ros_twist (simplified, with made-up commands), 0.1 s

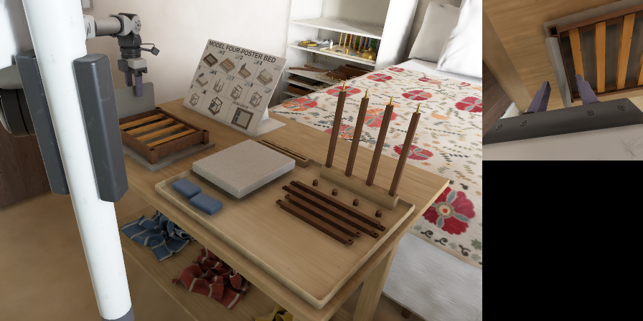R 910 186 144, 0 0 -100, -54 -84 0, 50. Base. Camera -222 -400 571, 86 15 -49, 19 -98 5

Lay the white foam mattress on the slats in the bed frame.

twist: {linear: {x: -0.023, y: -0.056, z: 0.165}, angular: {x: 0.07, y: -0.08, z: 0.00}}
gripper: {position: 0.050}
cmd_vel: {linear: {x: 0.000, y: 0.000}, angular: {z: 0.00}}
